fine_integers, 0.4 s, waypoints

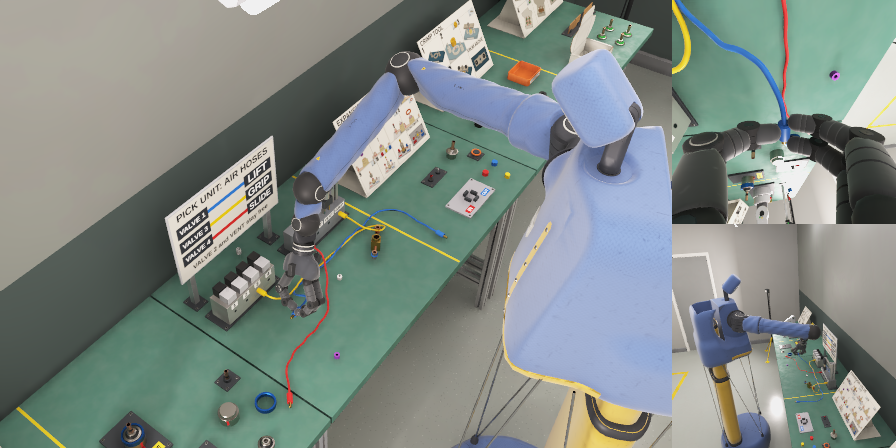R 710 -55 125, -1 46 -89, -91 37 20, 7, tips 0 -15 158, 15 14 159, -15 15 161. Camera 312 1094 1699, 17 -68 -71, -97 -24 0
71036,-5526,12481,-15245,23810,5925,683,0,-1509,15833,1517,1361,15902,-1517,1488,16071

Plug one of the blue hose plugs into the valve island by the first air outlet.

74326,-4089,11973,-8662,26151,4756,0,0,88,14780,1517,182,15247,-1517,-213,15074
